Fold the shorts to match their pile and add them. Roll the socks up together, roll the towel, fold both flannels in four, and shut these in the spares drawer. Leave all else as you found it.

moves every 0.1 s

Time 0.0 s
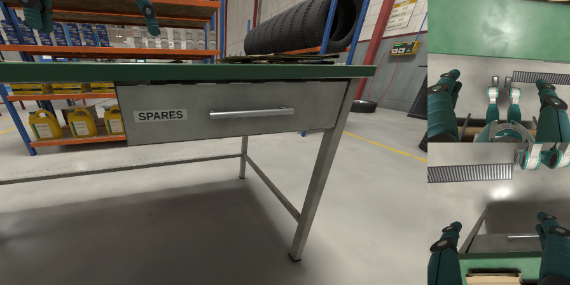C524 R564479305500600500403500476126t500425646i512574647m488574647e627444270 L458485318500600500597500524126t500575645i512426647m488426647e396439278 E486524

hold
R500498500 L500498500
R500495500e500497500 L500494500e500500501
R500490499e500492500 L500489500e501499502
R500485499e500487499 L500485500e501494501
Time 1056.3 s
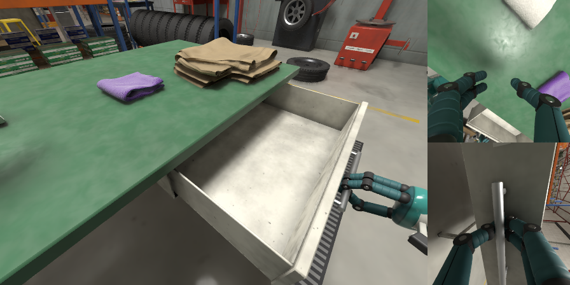C543 R573581296428528563479404518000t500496643i512501644m488501644e614526195 L413515297503600502495498600040t500530646i512472647m488472646e369437237 E500543

R511499491
R511499491
R511499491
R511499491
R510499491
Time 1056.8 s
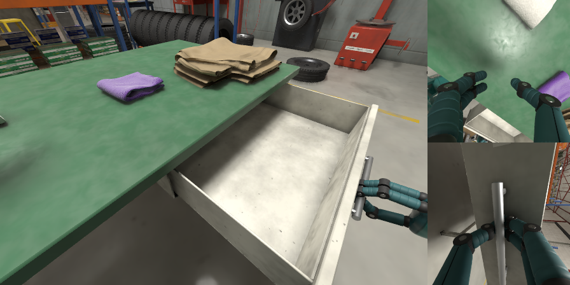C543 R578581292428528563479404518000t500496643i512501644m488501644e615525192 L413515297503600502495498600040t500530646i512472647m488472646e369437237 E500543

R507499494
hold
hold
hold
R505499496
R508499492
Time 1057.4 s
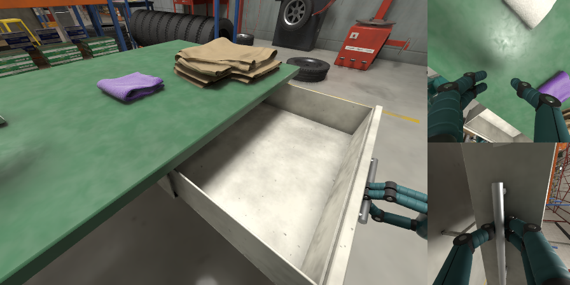C543 R579581290428528563479404518000t500496643i512501644m488501644e615524191 L413515297503600502495498600040t500530646i512472647m488472646e369437237 E500543

R510499490
R510499491
R510499491
R510499491
R507499494
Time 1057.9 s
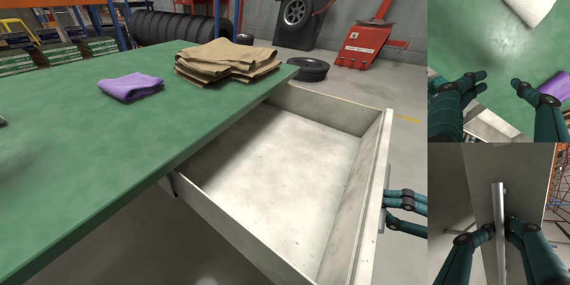C543 R584581286428528563479404518000t500496643i512501644m488501644e616523188 L413515297503600502495498600040t500530646i512472647m488472646e369437237 E500543

hold
hold
R505499495
R509499492
R511499490
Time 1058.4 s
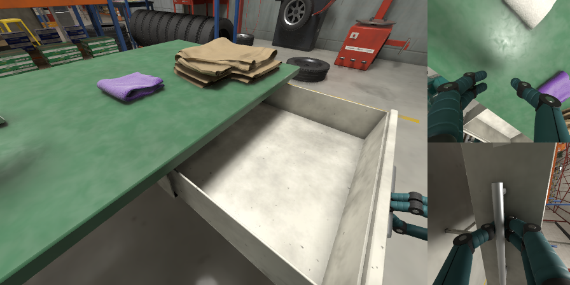C543 R586581284428528563479404518000t500496643i512501644m488501644e617522187 L413515297503600502495498600040t500530646i512472647m488472646e369437237 E500543

R511499491
R510499491
R509499492
R506499494
hold
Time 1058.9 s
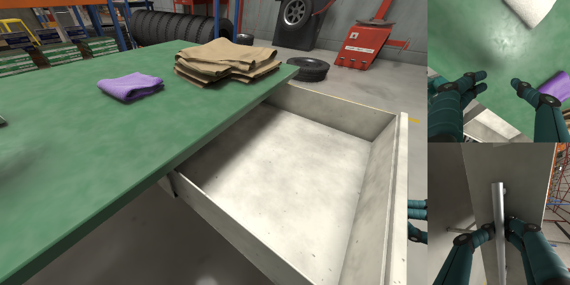C543 R590581281428528563479404518000t500496643i512501644m488501644e617521185 L413515297503600502495498600040t500530646i512472647m488472646e369437237 E500543

R502499498
hold
R501499499t500513493i500492496m500491496
R500499500t500504498i500497499m500497499
R499499500t500499500i500501500m500501500
Rt500493501i500508501m500508501
R500500500t500484501i500514501m500517501
Rt500483501i500520502
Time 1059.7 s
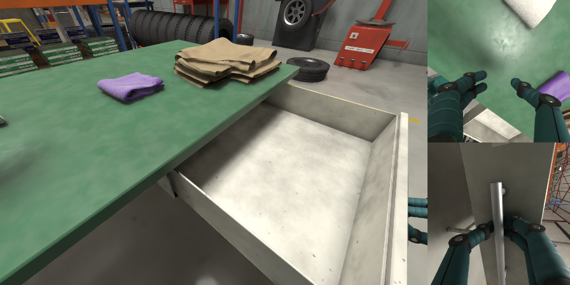C543 R589581281428528563479404518008t500485644i512510645m488511645e618521185 L413515297503600502495498600040t500530646i512472647m488472646e369437237 E500543

Rt500484501i500518502m500518502
R501500499
R501500498i500510501m500511501
R502500498i500508501m500509501
R504500497i500506501m500508501
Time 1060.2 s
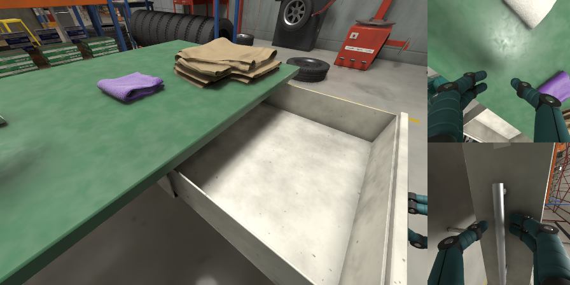C543 R590581280428528563479404518037t500473645i512527646m488527646e618521185 L413515297503600502495498600040t500530646i512472647m488472646e369437237 E500543

R507500495i500501500m500503500
R509500492i500499500m500499500
R512500489500501500500i500498500m500497500
R514500488
R509500492
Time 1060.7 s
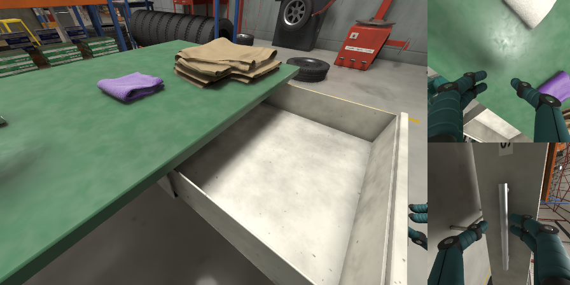C543 R596581275428528564479404519036t500473645i512526647m488526647e619519182 L413515297503600502495498600040t500530646i512472647m488472646e369437237 E500543

hold
hold
R500500500
R500499500500499500500
R502496499501497498500
R504493498502495495500e504496501
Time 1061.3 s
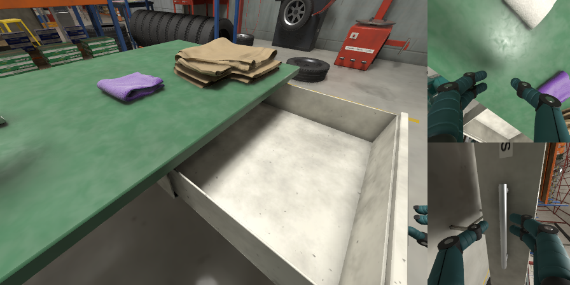C543 R597580274427529562476404517036t500473645i512526647m488526647e619518182 L413515297503600502495498600040t500530646i512472647m488472646e369437237 E500543

R504491497503493494500
R504491497503492494500
R504491497503492494500
R504489498504492493500
R504489498504492493500
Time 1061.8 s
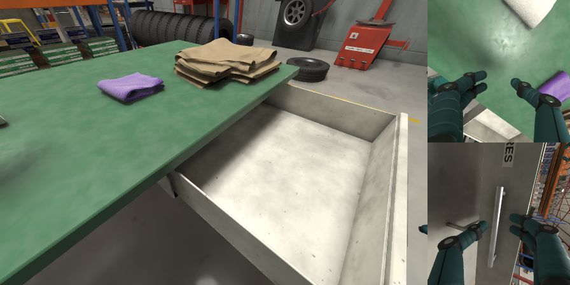C543 R599575273422535552463407506036t500473645i512526647m488526647e623514183 L413515297503600502495498600040t500530646i512472647m488472646e369437237 E500543

R504489498503491493500
R503488499503491492500
R503487499504491492500
R503487498504490493500
R503488499504490492500
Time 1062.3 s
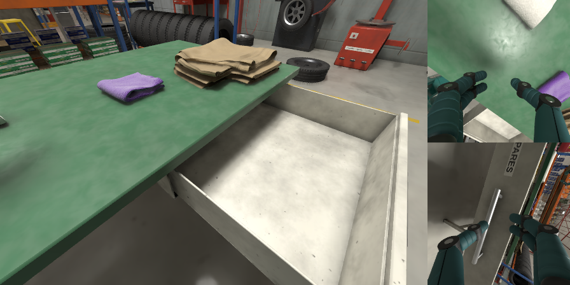C543 R601568271420544541449414492036t500473645i512526647m488526647e629506185 L413515297503600502495498600040t500530646i512472647m488472646e369437237 E500543

R502487500504490492500
R501487499504490492500
R501486500504489491500
R501486500504489491500
R500486500505489491500
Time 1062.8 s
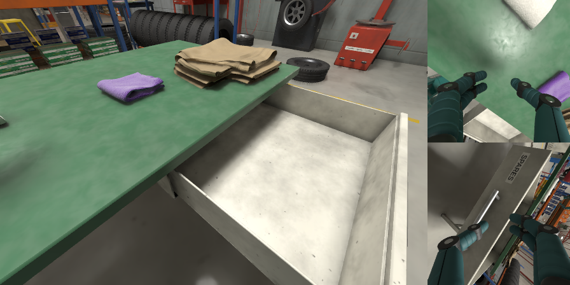C543 R601561271421554528439425474036t500473645i512526647m488526647e633497188 L413515297503600502495498600040t500530646i512472647m488472646e369437237 E500543

R500486500505489491500
R500485501504489491500
R499485501504489491500
R498486502505489491500
R498486502505489491500
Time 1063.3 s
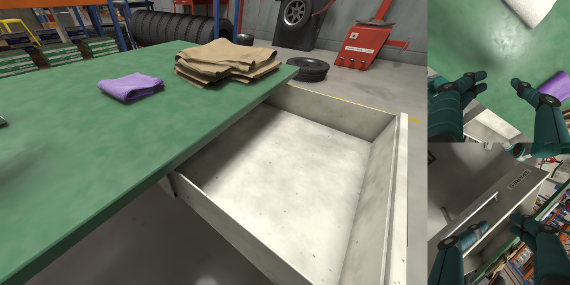C543 R601553271427566517434440455036t500473645i512526647m488526647e637488191 L413515297503600502495498600040t500530646i512472647m488472646e369437237 E500543

R497485503504489491500
R496485503504489491500
R495485503505489491500
R495485504505489490500
R494486504504489490500
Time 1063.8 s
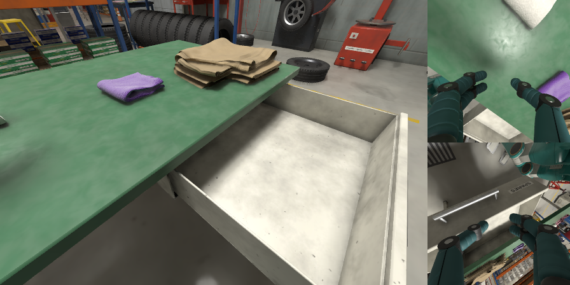C543 R598545273438578509436457436036t500473645i512526647m488526647e639477196 L413515297503600502495498600040t500530646i512472647m488472646e369437237 E500543

R493486505504488491500
R493486505505488491500
R492485505505489491500
R491485506504489491500
R490486506504489491500
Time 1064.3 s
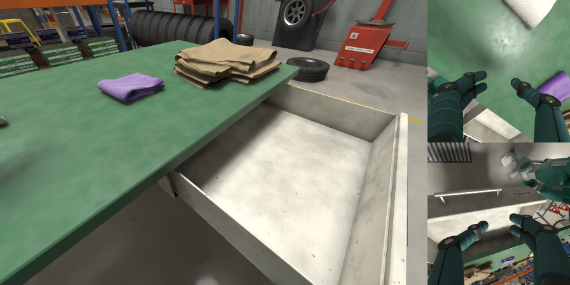C543 R594538276451587504446473420036t500473645i512526647m488526647e640469203 L413515297503600502495498600040t500530646i512472647m488472646e369437237 E500543

R490487507504490491500
R490487507504490492500
R490487507504489492500
R489487507505489491500
R488487508505490491500
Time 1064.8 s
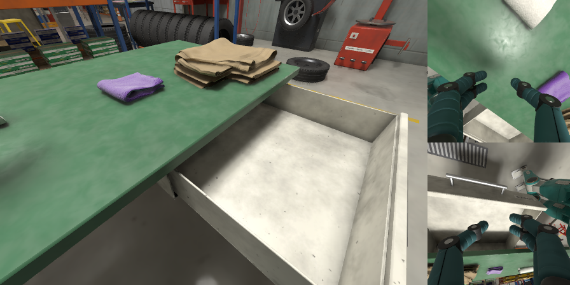C543 R589531279467594503460489409036t500473645i512526647m488526647e640465210 L413515297503600502495498600040t500530646i512472647m488472646e369437237 E500543

R488488508504490492500
R488488508503490493500
R488488508503491493500
R488489507504491492500
R488490507504491492500
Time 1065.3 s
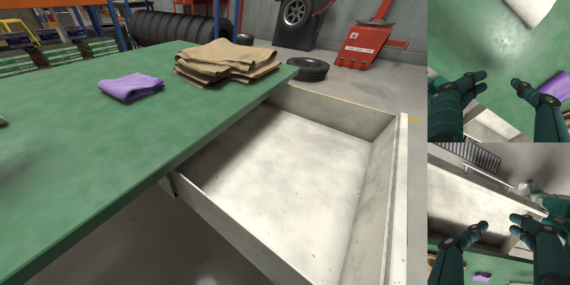C543 R583524284481598505476500403036t500473645i512526647m488526647e638468219 L413515297503600502495498600040t500530646i512472647m488472646e369437237 E500543

R488490507503491493500
R488490507503492494500
R489490508503492494500
R489491507503492494500
R489492506503493494500
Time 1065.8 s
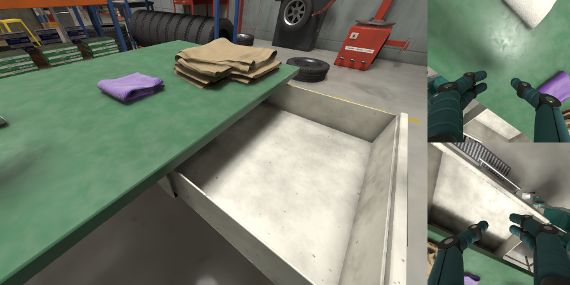C543 R577519288492599508492508401036t500473645i512526647m488526647e635472230 L413515297503600502495498600040t500530646i512472647m488472646e369437237 E500543

R490493506503494494500
R494495504502496497500
hold
R501500500500500500500
hold
hold
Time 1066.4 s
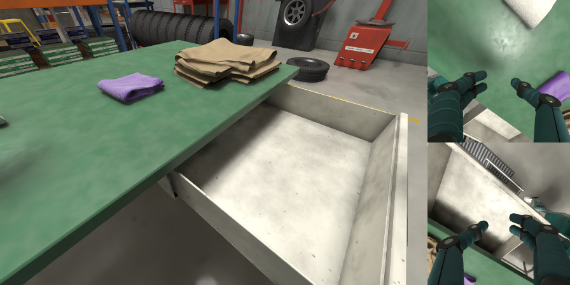C543 R575517289495599510497510401036t500473645i512526647m488526647e633473235 L413515297503600502495498600040t500530646i512472647m488472646e369437237 E500543

hold
L501501509501503500500t500502500i500498500m500497500
L503502517502507500500
L504504522502509499500
L504505524502510499500
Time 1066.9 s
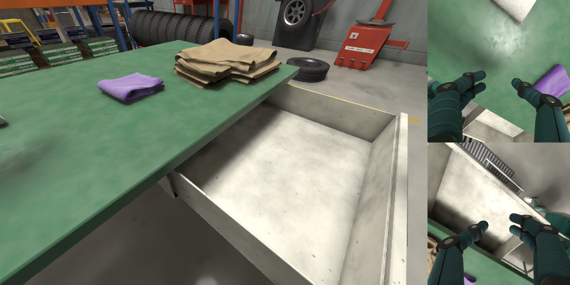C543 R575517289495599510497510401036t500473645i512526647m488526647e633473235 L415516304504600504506496600044t500531646i512470647m488470646e371438241 E500543

L505506525502510499500
L506506526503511499500
L506507527503512500500
L506509527503512500500
L507510528503512499500
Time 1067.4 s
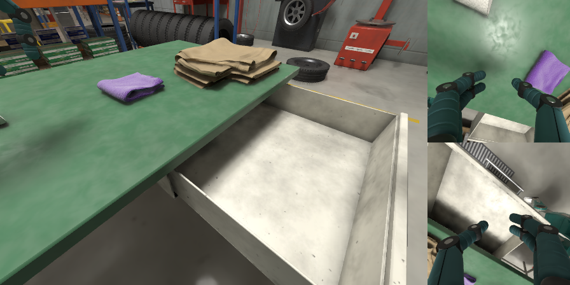C543 R575517289495599510497510401036t500473645i512526647m488526647e633473235 L418520319507600507528491596045t500531646i512470647m488469646e377441252 E500543

L507511528503512499500
L507511527503512499500
L508511527503512499500e514508519
L509512526503510499500
L509513525503509500500
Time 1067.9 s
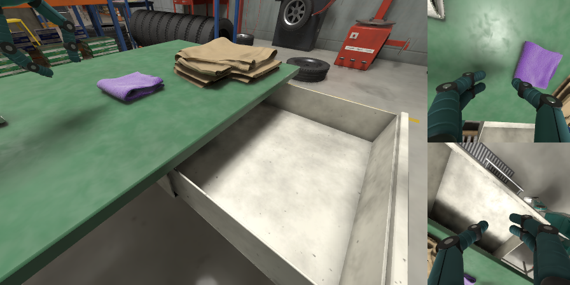C543 R575517289495599510497510401036t500473645i512526647m488526647e633472235 L423526334511599510547486587045t500531646i512470647m488469646e384447263 E500543

L508513525503508500500
L508515523502508499500
L508516521502507499500
L508515519502506500500
L508514518502506500500
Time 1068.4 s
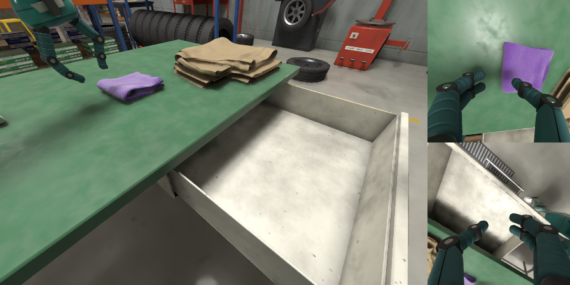C543 R575517289495599510497510401036t500473645i512526647m488526647e633472235 L427534346513598512559483579045t500531646i512470647m488469646e393455272 E500543

L507513515501506500500
L504507508501503500500
L501502502
hold
hold
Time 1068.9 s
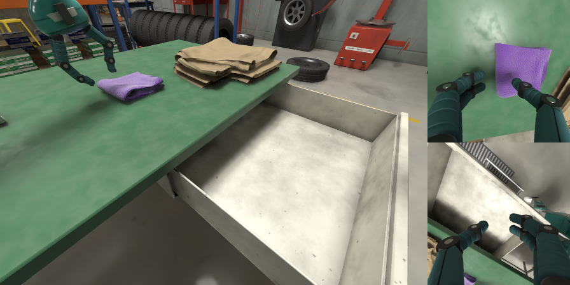C543 R575517289495599510497510401036t500473645i512526647m488526647e633472235 L429537350514598512562482576045t500531646i512470647m488469646e397459275 E500543

L501504501
L502508501
L503510501
L503511501
L503512501501499499500
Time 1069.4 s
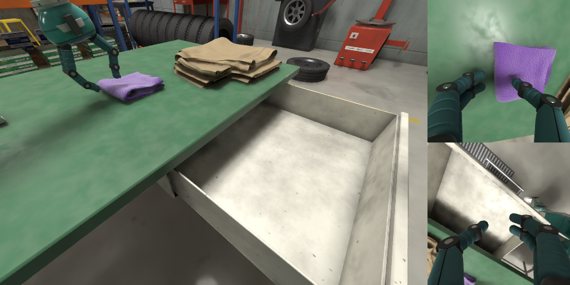C543 R575517289495599510497510401036t500473645i512526647m488526647e633472235 L430542350514598512562482576045t500531646i512470647m488469646e399461276 E500543

L503513501
L503512501
L503512500
L502511500500499500500
L502509501
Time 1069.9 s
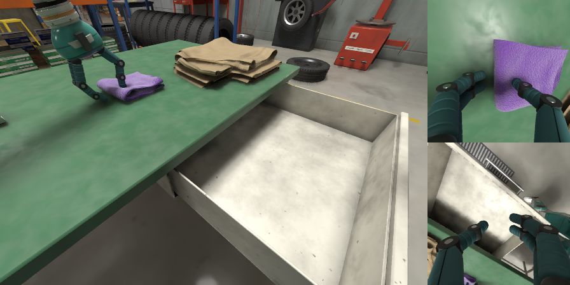C543 R575517289495599510497510401036t500473645i512526647m488526647e633472235 L431548351514598513560481577044t500531646i512470647m488469646e400465276 E500543

L502505501
hold
hold
L501502501501500499500t500495500i500505500m500505500
L502502502502500498500
L502502502502500498500t500495500
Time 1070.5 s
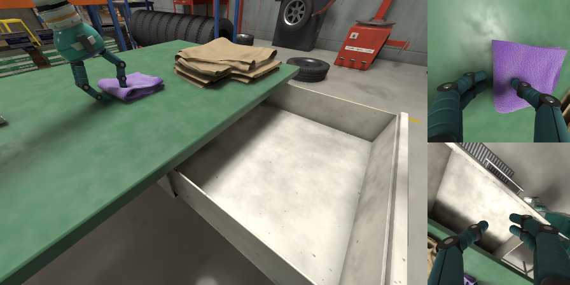C543 R575517289495599510497510401036t500473645i512526647m488526647e633472235 L432549351515598515560479577038t500528645i512473646m488472646e400466277 E500543

L502502502502500498500t500495500i500504500m500504500
L502501502t500495500i500504500m500504500
L502501502t500495500i500504500m500504500
L502501502t500495500i500504500m500504500
L502500502t500495500i500504500m500504500
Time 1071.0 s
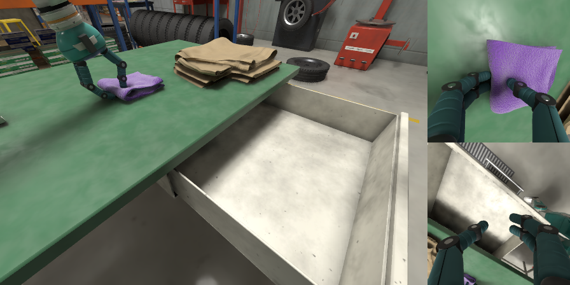C543 R575517289495599510497510401036t500473645i512526647m488526647e633472235 L433549353517597517560476577026t500522645i512478646m488478646e400466277 E500543

L502500502499500501500t500496500i500504500m500504500
L502500502t500495500i500504500m500504500
L502500502499500501500t500495500i500504500m500504500
L501499501t500495500i500505500m500505500
L500499500499500501500t500495500i500505500
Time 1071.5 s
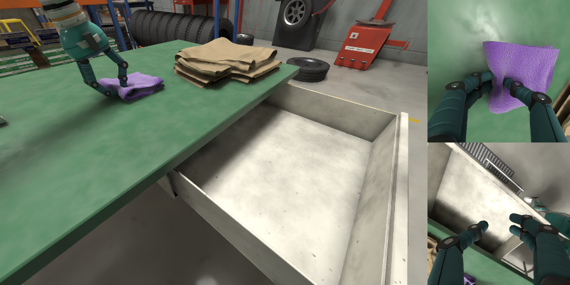C543 R575517289495599510497510401036t500473645i512526647m488526647e633472235 L434548354516597516560478577017t500516646i512483647m488482646e402466278 E500543

L500499500498500501500t500494500i500505500m500505500
Lt500494500i500505500m500505500
Lt500493499i500505500m500505500
Lt500498499i500506500m500506500
Li500507500m500506500
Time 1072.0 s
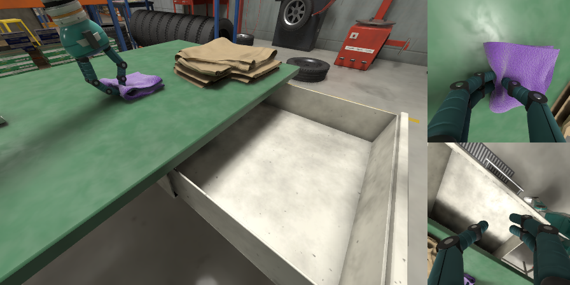C543 R575517289495599510497510401036t500473645i512526647m488526647e633472235 L434548353515598514560480577010t500514647i512487648m488487648e403466278 E500543

Li500507499m500507499
Li500508499m500508499
Li500508499m500508499
Li500508499m500508499
Li500503499m500508499
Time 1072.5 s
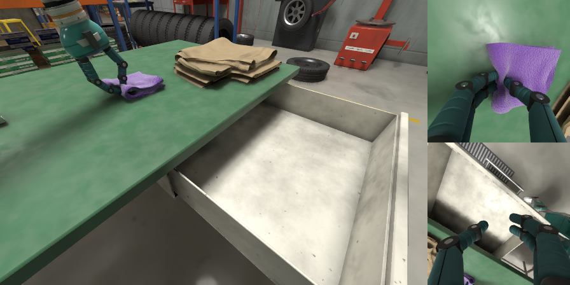C543 R575517289495599510497510401036t500473645i512526647m488526647e633472235 L434548353515598514560480577008t500517647i512492648m488492648e403466278 E500543

Lt500491497i500507497m500507497
Lt500482492i500514493m500513493
Lt500474487i500521490m500519490
Lt500472486i500522489m500520489
hold
Li500520490
L500497500501500499500
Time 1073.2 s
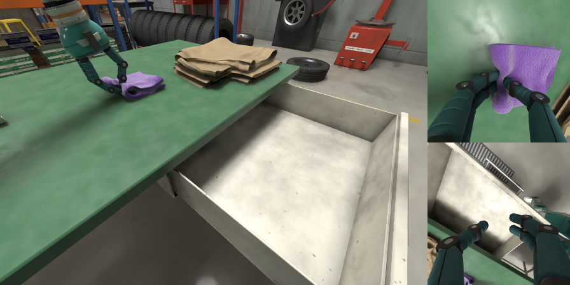C543 R575517289495599510497510401036t500473645i512526647m488526647e633472235 L434548353515598514560480577004t500515646i512494647m488494647e403466278 E500543

L500490500503501496500
L499483500506501494500
L498480500507500493500
L500478500505500494500
L502477500502500497500
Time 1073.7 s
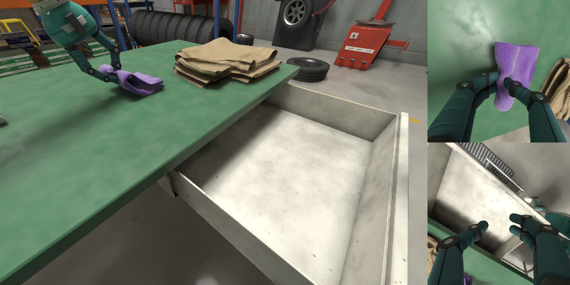C543 R575517289495599510497510401036t500473645i512526647m488526647e633472235 L434539353524594523558467574004t500515646i512494647m488495647e395462273 E500543

L504474500501500498500
L507472499e499482498
L510471498
L513471498
L514478497
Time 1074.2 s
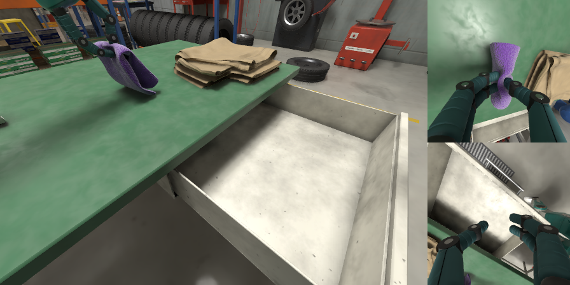C543 R575517289495599510497510401036t500473645i512526647m488526647e633473235 L439523353526594523558465574004t500515646i512494647m488495647e394453272 E500543

L515483497
L516489495
L519492494499500501500
L522494491
R500500500 L525495489
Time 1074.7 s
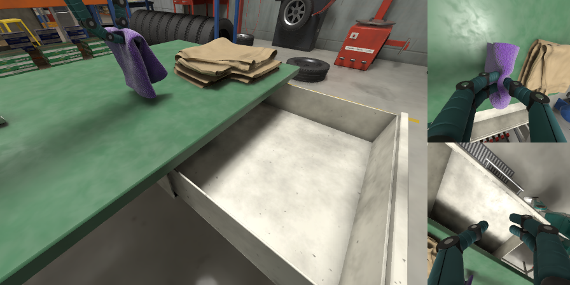C543 R575517289495599510497510401036t500473645i512526647m488526647e633472235 L449517349525594522558467575004t500515646i512494647m488495647e397448273 E500543

L527495488
L529496487499500500500
L532496485
L534497484499500500500
L534497483499500501500
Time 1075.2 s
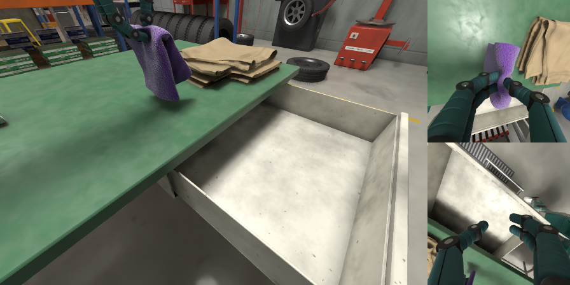C543 R575517289495599510497510401036t500473645i512526647m488526647e633472235 L465515341525595521558468575004t500515646i512494647m488495647e401445275 E500543

L534497483
L534498483499501500500e517491506
L533499483499501500500
L532499484
L531500484500500501500
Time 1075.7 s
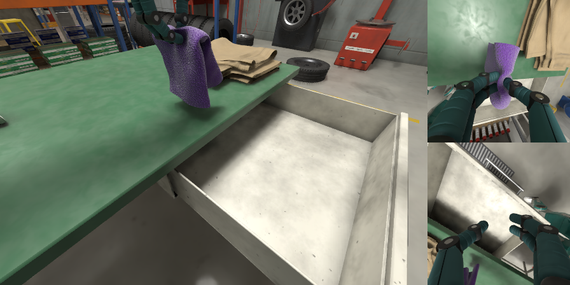C543 R575517289495599510497510401036t500473645i512526647m488526647e633473235 L484514332523595520559470575004t500515646i512494647m488495647e411441278 E500543

L530500485
L529501486501500501500
L528502486501500502500
L527503486501500502500
L527504486502501502500
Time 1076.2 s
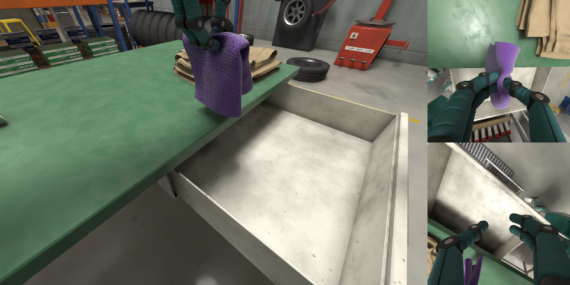C543 R575517289495599510497510401036t500473645i512526647m488526647e633473235 L500515324520596522560471574004t500515646i512494647m488495647e422439282 E500543

L527504486
L526505487501500501500
L526506487502500502500e526496502
L525506488e526496501
L524506488501500501500
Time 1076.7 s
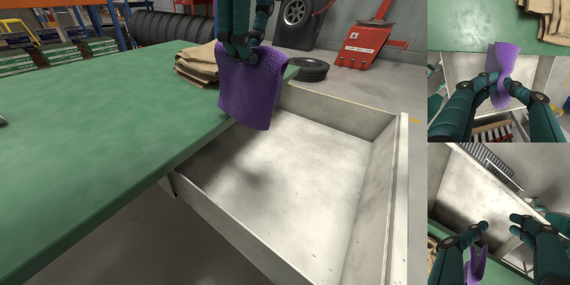C543 R575517289495599510497510401036t500473645i512526647m488526647e633473235 L514518316517595524561470573004t500515646i512494647m488495647e436437283 E500543

L522507488501500501500
L522507488502501501500
L521506489502501501500
L520506489501500501500
L519507490501500501500
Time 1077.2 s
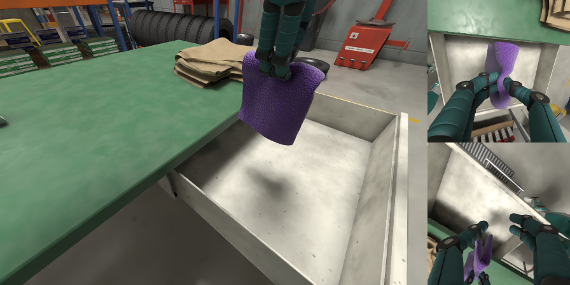C543 R575517289495599510497510401036t500473645i512526647m488526647e633473235 L526522310515595527562470572004t500515646i512494647m488495647e449439283 E500543

L518507491501500501500
L513505493501500501500
L506502497
L501500499
hold
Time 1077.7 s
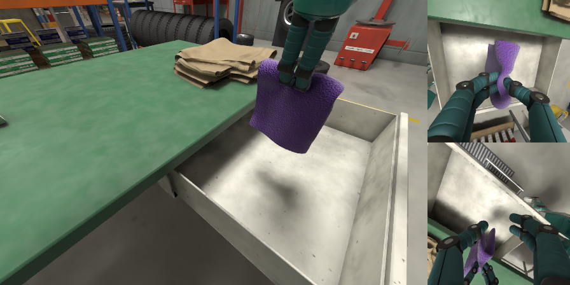C543 R575517289495599510497510401036t500473645i512526647m488526647e633473235 L532524307514595528563470572004t500515646i512494647m488495647e455440282 E500543

hold
hold
hold
hold
hold
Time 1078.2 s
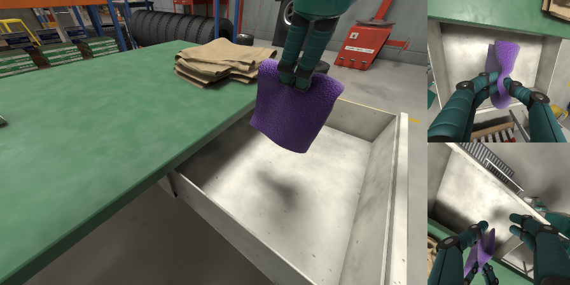C543 R575517289495599510497510401036t500473645i512526647m488526647e633473235 L532524307514595528563470572004t500515646i512494647m488495647e455440282 E500543

hold
hold
hold
hold
hold
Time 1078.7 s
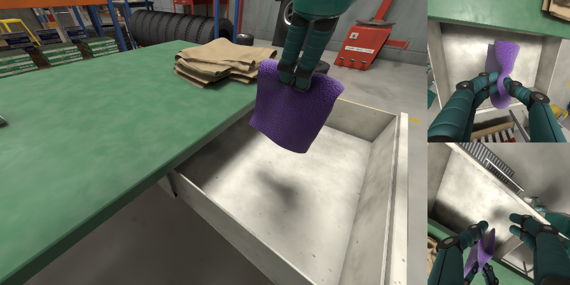C543 R575517289495599510497510401036t500473645i512526647m488526647e633473235 L532524307514595528563470572004t500515646i512494647m488495647e455440282 E500543

hold
hold
hold
L502505503
L504509505501500499500
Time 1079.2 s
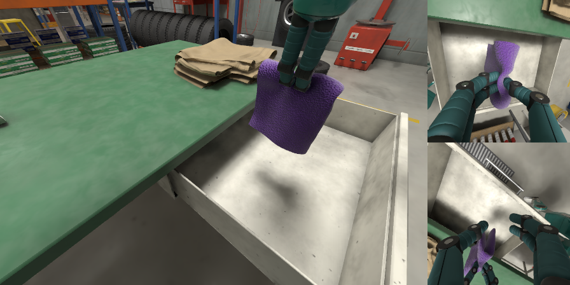C543 R575517289495599510497510401036t500473645i512526647m488526647e633473235 L532525308514595528563470572004t500515646i512494647m488495647e455441282 E500543

L505511506
L505512506502500499500
L506513506
L506513507502500498500
L505514506502500498500
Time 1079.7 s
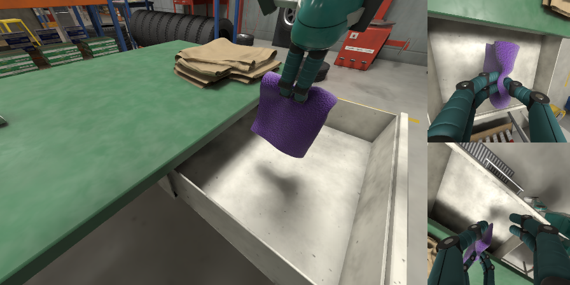C543 R575517289495599510497510401036t500473645i512526647m488526647e633473235 L535531311516594530562467571004t500515646i512494647m488495647e458446283 E500543

L505515506502500498500
L505515506502500498500
L505516506502501498500
L506516506502501498500
L505517506502500498500
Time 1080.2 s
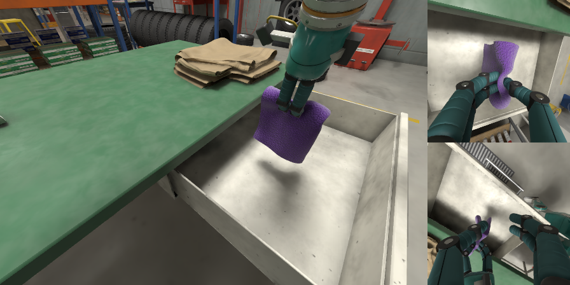C543 R575517289495599510497510401036t500473645i512526647m488526647e633473235 L538540315519592533561462569004t500515646i512494647m488495647e461453283 E500543

L505518505502500498500
L504519505503500498500
L504519505503500498500e507511499
L504520505503500498500
L504521504503500497500
